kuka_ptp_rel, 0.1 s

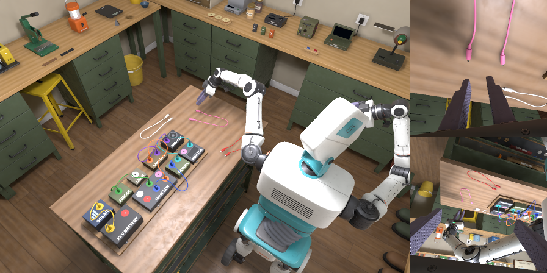R joints 85 20 -33 94 111 -96 -17, 382 21 381, -15 78 -61, -98 -19 0, 128. L joints 121 25 125 63 10 52 -114, 351 755 110, -24 43 -87, -88 -47 0, 28. Torso joints 359. Base. Camera -679 -2 1325, 52 36 -77, 58 -82 1

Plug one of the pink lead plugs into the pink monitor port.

R: PTP_REL {A1 -0.05, A2 0.01, A3 -0.01, A4 0.00, A5 -0.02, A6 0.01, A7 -0.05}
L: PTP_REL {A1 0.63, A2 0.21, A3 1.00, A4 1.48, A5 -0.54, A6 -3.11, A7 -3.06}
